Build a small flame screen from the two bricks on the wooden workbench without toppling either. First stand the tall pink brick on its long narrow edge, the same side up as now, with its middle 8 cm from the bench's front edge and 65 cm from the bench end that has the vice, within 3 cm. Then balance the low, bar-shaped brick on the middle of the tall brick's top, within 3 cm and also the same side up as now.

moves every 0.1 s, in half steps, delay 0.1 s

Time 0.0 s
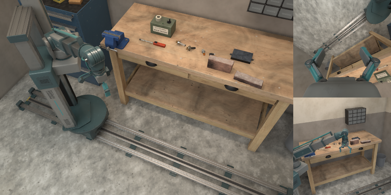C553 R436739450500600500452500588096e422693469

hold
B500500496
B501500487
B502499473
B502498459
B503498446
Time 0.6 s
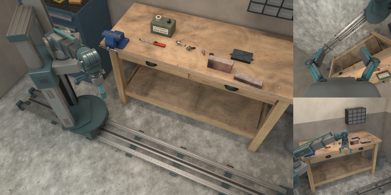C553 R428739443500600500458500591096e415693462

B504498436
B504498429
B504498424
B505498421
B505498421
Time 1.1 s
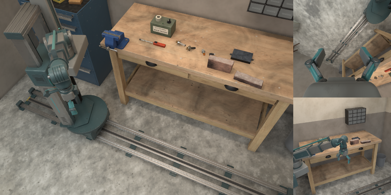C553 R393739421500600500482500598096e386693443

B505498424
B505499430
B504500438
B503500449
B502499461
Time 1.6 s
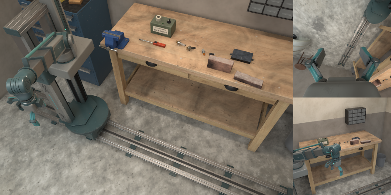C553 R357739410500600500506500600096e355693433

B502500474
B502500488
B507500497
B518500501
B533501501
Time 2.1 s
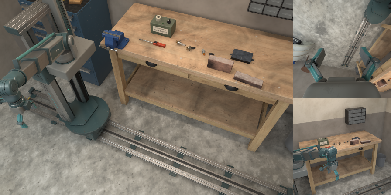C553 R352739408500600500511500599096e352693430

B546501500
B556500500
B562500500
B564501500
B563501500
